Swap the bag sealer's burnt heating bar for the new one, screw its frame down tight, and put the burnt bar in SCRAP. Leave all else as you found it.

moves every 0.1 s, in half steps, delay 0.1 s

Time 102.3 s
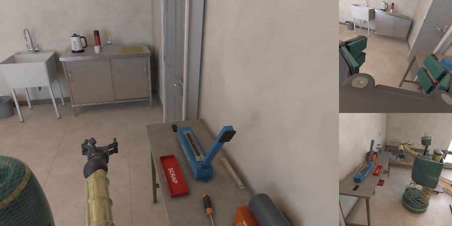C528 R417661466480518596598507519112e459653294

hold
R500498500
R500492500e500492500
R499484502e502484501
R499476502e502476501
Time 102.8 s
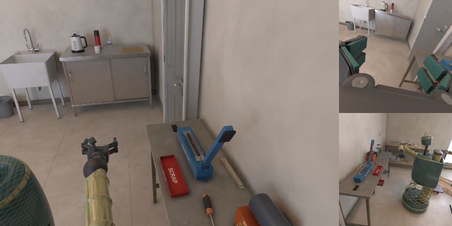C528 R417659466480518596598507519112e459652294

R500468500e500468500
R500460500e500462500
R498454499e498454499
R499448502e494444498
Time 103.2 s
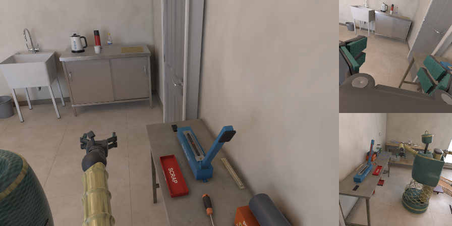C528 R417651466480518596598507519112e459645294

R499454502e496448499
R500458500e498456499
R500460500e500460500
R500460500e500460500
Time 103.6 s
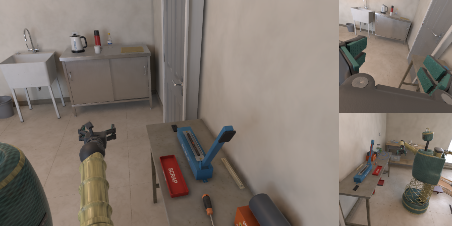C528 R417641467480518596598507519112e458634294

R497458501e500458500
R500462500e500462500
R500464500e502466501
R500460500e500462500
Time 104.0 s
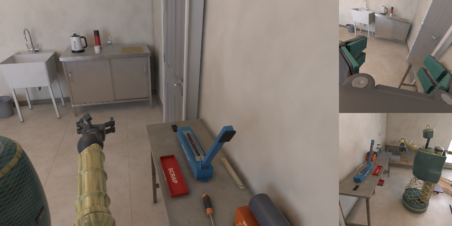C528 R417632466480518596598507519112e458625294

R499460502e500458500
R499462502e502462501
R500460500e500460500
R500460500e500460500
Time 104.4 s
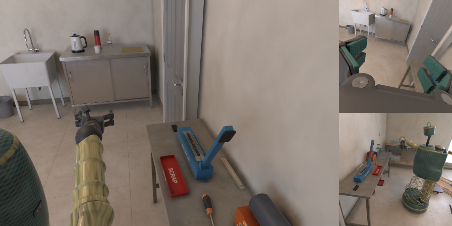C528 R417623467480518596598507519112e458616294

R500458500e500458500
R499456502e500456500
R500458500e500460500
R500460500e500462500
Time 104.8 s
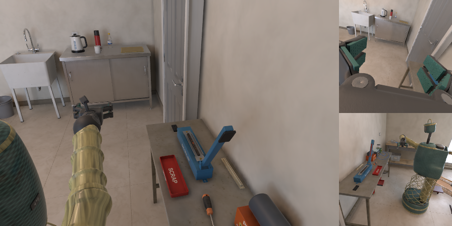C528 R417614467480518596598507519112e458607294

R500462500e500462500
R499462502e500462500
R499464502e500464500
R500464500e500464500
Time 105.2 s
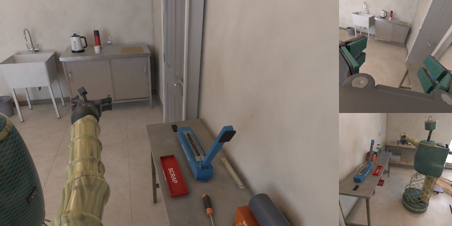C528 R417605467480518596598507519112e458598294

R500460500e500460500
R498460499e500460500
R497462501e502462501
R499458502e500460500
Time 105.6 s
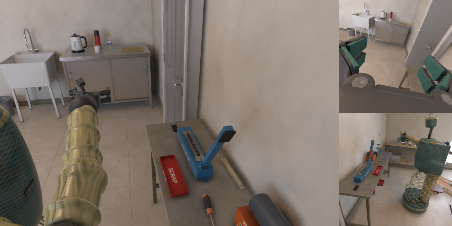C528 R417597466480518596598507519112e458589294

R500462500e500464500
R500466500e502466501
R500470500e506474502
R499476502e506480502
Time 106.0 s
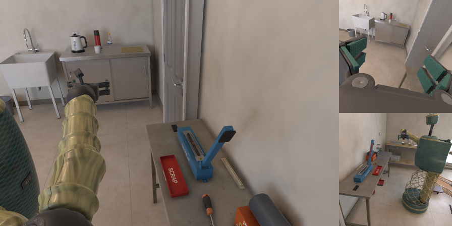C528 R417588466480518596598507519112e458581294

R499484502e502484501
R500492500e500492500
R500496500e500498500
hold
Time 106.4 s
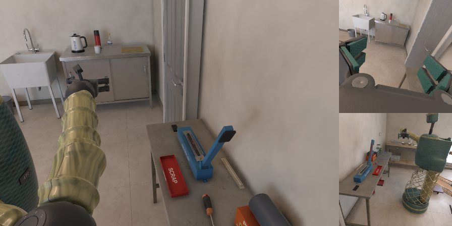C528 R417586466480518596598507519112e459578294

hold
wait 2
B500500503
B500500509
B500500516
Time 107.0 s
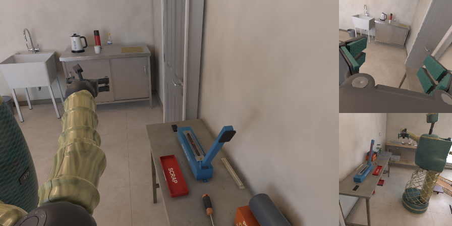C528 R417586467479518596598507520112e459578295

B500500524
B500500532
B500500539
R499500504 B500500546
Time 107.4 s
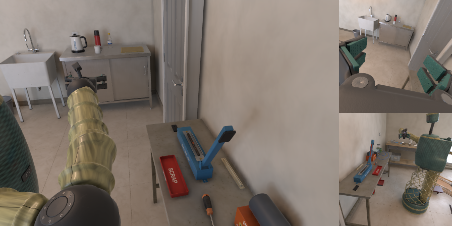C528 R411586473473518595596507527112e466578305

B500500552
B500500558
B500500563
B500500568
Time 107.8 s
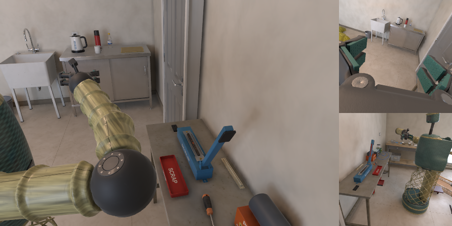C528 R398586486458518589591507541112e479578328

B500500572
B500500576
R497500501 B500500578
B500500580
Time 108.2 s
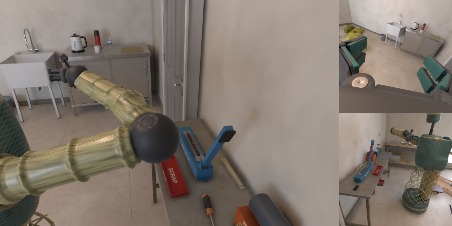C528 R376586500440518578580507560112e490578364

B500500581
B500500582
B500500581
B500500580
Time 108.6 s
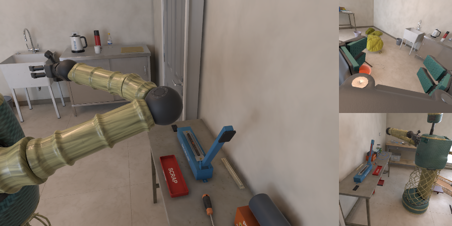C528 R348586510422518560562507578112e492579406

B500500578
B500500576
B500500572
B500500568
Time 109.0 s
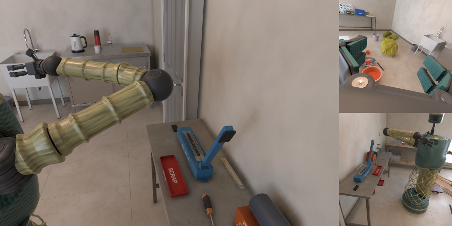C528 R320586512410518540541507591112e485578446

B500500564
B500500559
B500500552
B500500546
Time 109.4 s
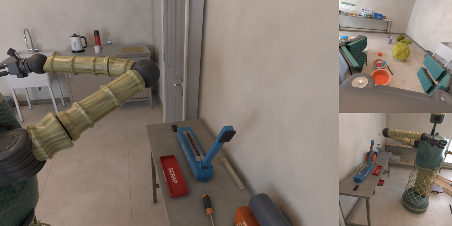C528 R297586509404518521523507597112e471579477

R503498499 B500500540
B500500532
B500500525
B500500517
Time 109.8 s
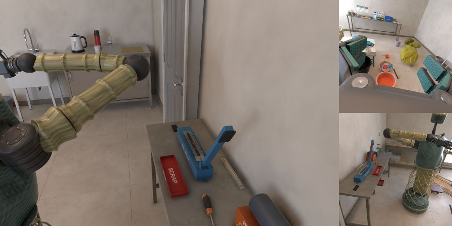C528 R283586505402518509510507599112e460578494

R502500501 B500500509
B502500503
B507500500
B515500499
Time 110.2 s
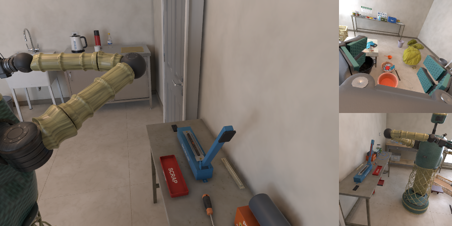C528 R280585503402518506507507600112e457578499

B525500499
B533500499
B540500499
B547500499
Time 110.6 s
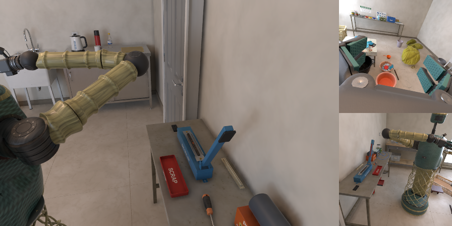C528 R282586513402518506507507600112e460578509

B553500499
B558500499
B562500499
B565500499
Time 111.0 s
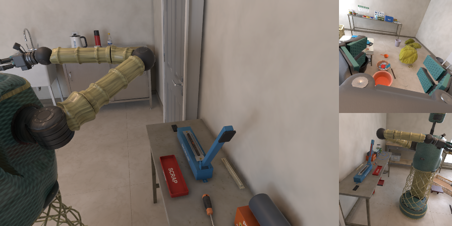C528 R289586536402518506507507600112e466578531

R498500499 B566500499
B566500499
B565500499
B563500499
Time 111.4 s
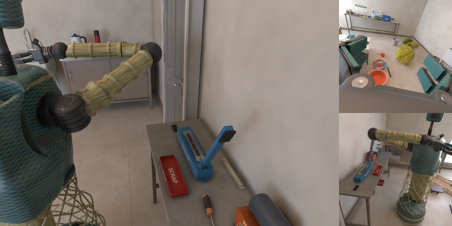C528 R296586564402518506508507599112e473578558

B559500499
B555500499
B549500499
B542500500
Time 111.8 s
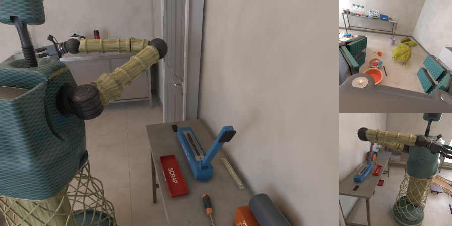C528 R304586590402518506508507599112e481578583

B535500500
B528500500
B519500500
B510500500
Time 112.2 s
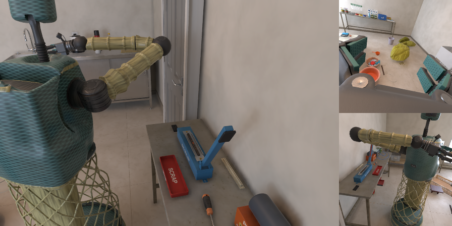C528 R308586605402518507508507599112e485578599

B503500497
B500500490
B499500479
B499500467
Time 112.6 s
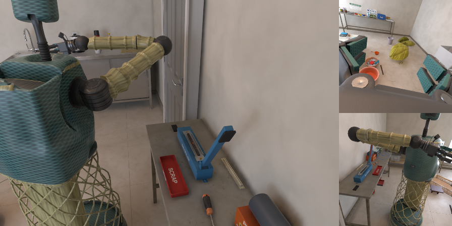C528 R310586608402518508509507599112e487578600

R504500499 B500500457
B500500448
B499500440
B500500433
